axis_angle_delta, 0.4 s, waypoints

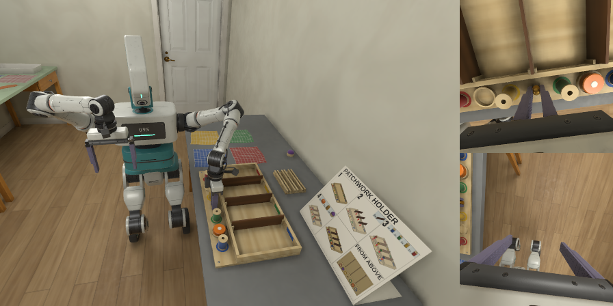R 430 -95 225, 0 0 -100, 0 -100 0, 128. L 505 294 16, 0 0 -100, 100 -4 0, 20. Base. Camera 1269 114 803, -81 25 -53, 25 97 7

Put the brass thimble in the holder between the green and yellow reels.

right position: 0.0 0.0 0.0
left position: 0.0 0.0 0.0; rotation: -0.11 -0.59 -0.80 0.2; gripper: 4.0
base: 0.0 0.0 0.0
